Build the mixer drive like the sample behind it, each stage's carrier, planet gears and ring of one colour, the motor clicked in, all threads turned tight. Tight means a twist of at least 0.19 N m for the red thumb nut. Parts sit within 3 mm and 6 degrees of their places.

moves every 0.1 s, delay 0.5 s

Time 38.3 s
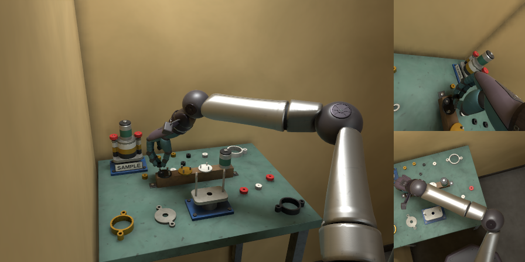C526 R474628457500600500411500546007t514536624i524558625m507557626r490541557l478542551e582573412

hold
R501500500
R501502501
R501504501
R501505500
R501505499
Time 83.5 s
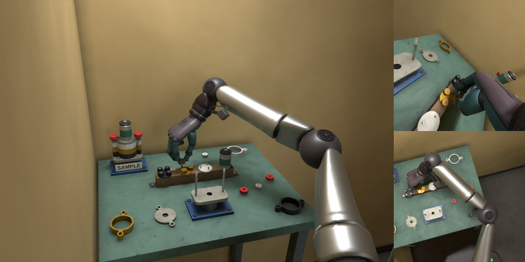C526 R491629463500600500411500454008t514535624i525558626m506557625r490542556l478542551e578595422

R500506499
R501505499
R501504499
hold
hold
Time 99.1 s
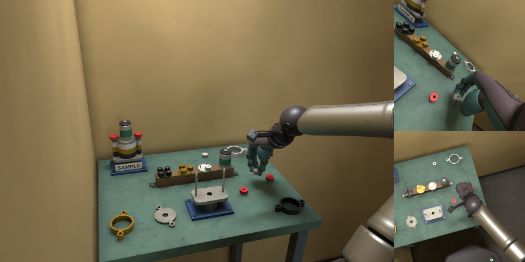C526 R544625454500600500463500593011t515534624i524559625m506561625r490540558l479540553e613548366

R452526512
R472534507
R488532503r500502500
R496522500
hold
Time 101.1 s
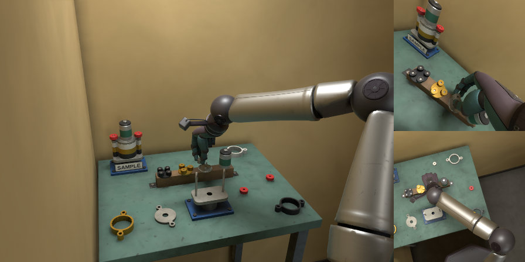C526 R505629464500600500462500593011t515534624i524559625m506561625r490543556l478542551e587550390

R500504500
R501504500
R501505500
R501504499
hold
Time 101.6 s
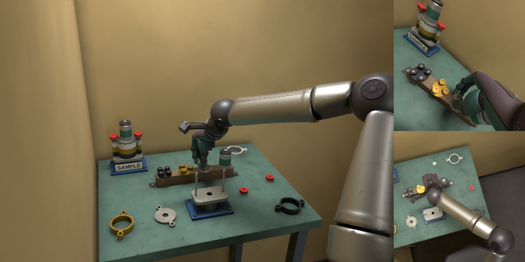C526 R505631464500600500462500593011t515534624i524559625m506561625r490543556l478542551e587550391

hold
hold
Rt500508498i498495499
Rt500503499i499498499m500499499
Rt500499500i500501500m500501500
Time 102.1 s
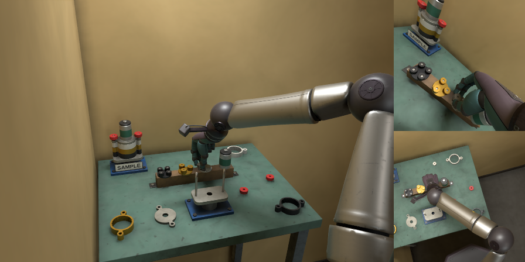C526 R505633464500600500462500593011t515534624i524559625m506561625r490543556l478542551e587551391

Rt500497500i501503500m500503500
Rm500503500
Ri500502500
Ri500503500m500500501r500498502l500499502
Rt501499500i499502500r500498504l500499503
Rr500498507l501497504
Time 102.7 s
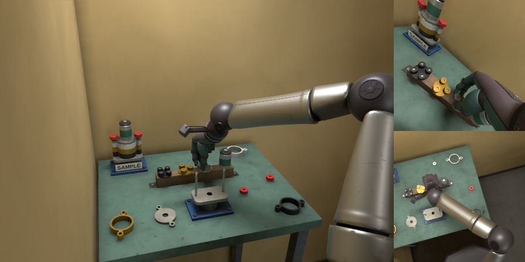C526 R505633464500600500462500593014t514532624i524560626m506562625r490543556l478542551e587551391

Rm501500500l501499505
hold
Rm500501500r500500502l500500503
Rr500500502
Rl500500502
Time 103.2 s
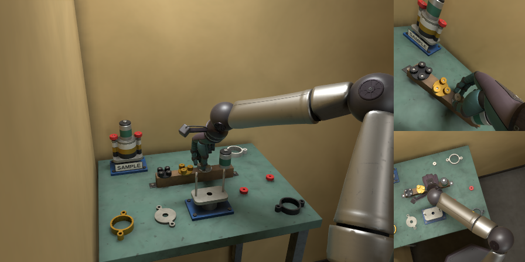C526 R505633464500600500462500593018t515530624i524564626m506563626r490541560l478540554e587551391

Rr500500502
R501496500e503503502
R501489500
R502483508
R504479521
R506484539
R509493556
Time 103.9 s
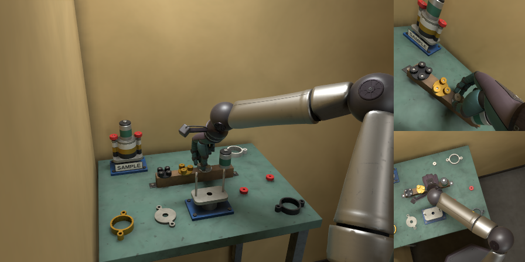C526 R505633464500600500462500593019t515530624i524564626m506564626r490541566l478539559e587551391

R511507566e496539540
R512523569e494547544
R511530560
R509528544
R505519525
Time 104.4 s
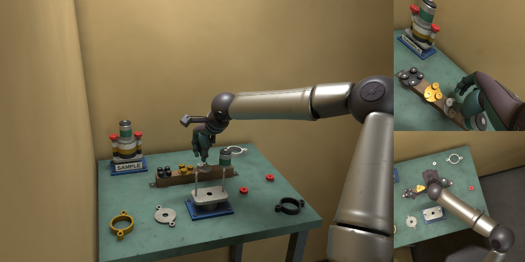C526 R506627472500600500462500593019t515530624i524564626m506564626r490541566l478540559e587555396

R502509511
hold
hold
hold
hold
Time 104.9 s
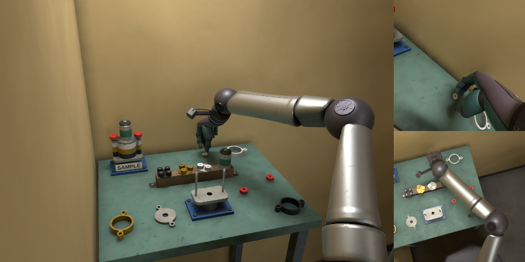C526 R510636497500600499462501593019t515530624i524564626m506564626r490541566l478540559e584571410

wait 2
R501505499
R501511499
R501516499
R500516499
R500511499
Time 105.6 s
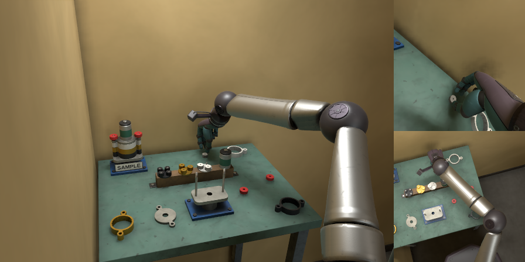C526 R510638499500600500462500593019t515530624i524564626m506564626r490541566l478540559e584572411

hold
hold
hold
Rt500504501i500494500m500494500
Rt500504501
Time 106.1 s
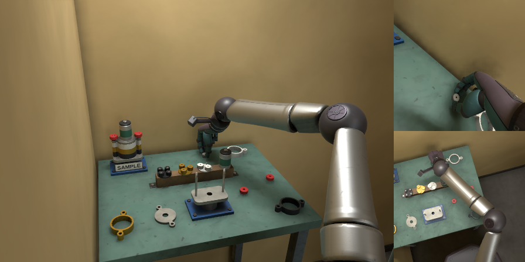C526 R510643499500600500462500593019t515530624i524564626m506564626r490541566l478540559e584573412

Rt500505500i500493500m500494500
Rt500503499i500497499m500498499
Rt500508497i499497498m500497498r500500499
Rt501512496i499495498m500496497r500500497l501500498
R500498499500499500500t501515496i499494498m500494498
R500489498t501513496m500494498r500500497l501500497
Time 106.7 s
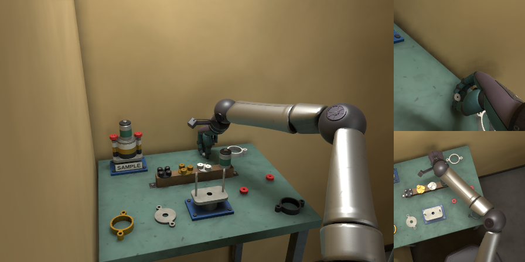C526 R510644499500600500462500593013t515532625i524560626m506560626r490541566l478540559e584573412

R501477493500497500500i498493498r500500497
R501458476500489500500l500500498e519486486
R501446455500478500500r500500497l500500498e534482477
R500453434500468500500e546486473
R500471425500463500500r500500497l500501498e550495474
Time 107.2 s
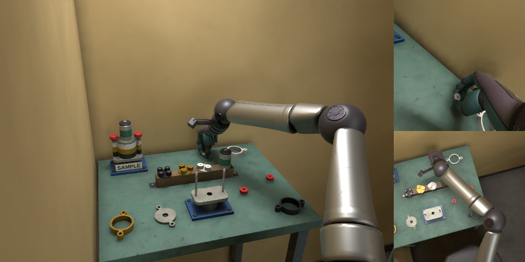C526 R510643499500600500462500592011t515534624i524560626m506560626r490541563l479540557e584573412

R500493434500468500500e543504482
R500507453499477501500r500501497l500501498
R500510473499487501500
hold
Rr499501499l500501499
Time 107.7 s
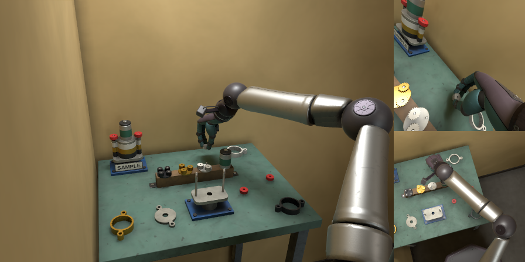C526 R511626480500600500435500576011t515534624i524560626m506560626r490541560l479540554e597567403

hold
hold
hold
hold
hold
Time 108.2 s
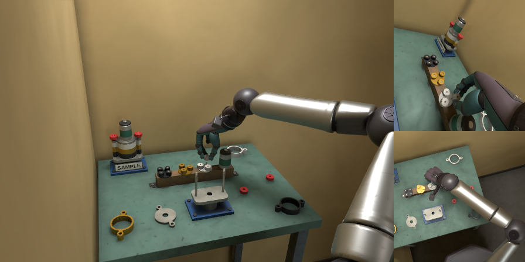C526 R511628468500600500421500561011t515534624i524560626m506560626r490542557l478541552e606570401

hold
R500501499
R499503499
R499505498
R499506498
R500506499
R500505499
R500505499
R500505499
R500505499
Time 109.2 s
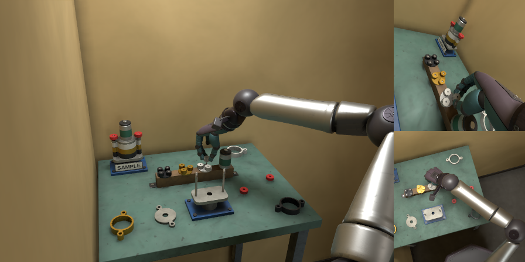C526 R511630468500600500421500561011t515534624i524560626m506560626r490542556l478542551e606570401

R500505499
R500504499
hold
Rt502511497m500493497r500501499
hold
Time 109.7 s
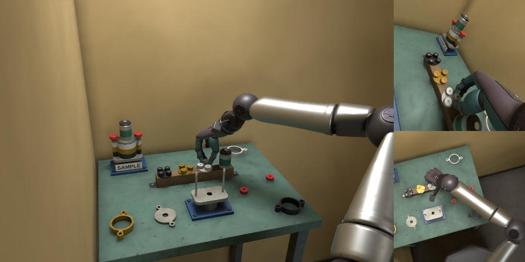C526 R511632468499600500421500561011t515534624i524560626m506560626r490542556l478542551e605570402

hold
R501500499
hold
Rt500506499i500496499m500497499
R500500499500500499500t499500500i500499500m500500501
